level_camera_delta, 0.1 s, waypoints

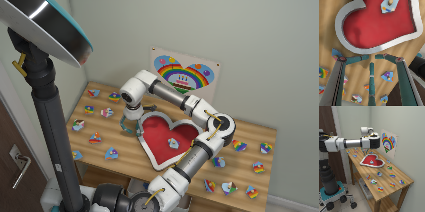R -78 1411 839, 0 100 0, -42 0 -91, 22, tips 0 -17 200, 15 9 200, -15 9 200. Base. Camera 1472, 2 82 57, 100 -2 0

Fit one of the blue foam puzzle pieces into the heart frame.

R396500524500505500499t500500500i500500500m500500500 B500499500
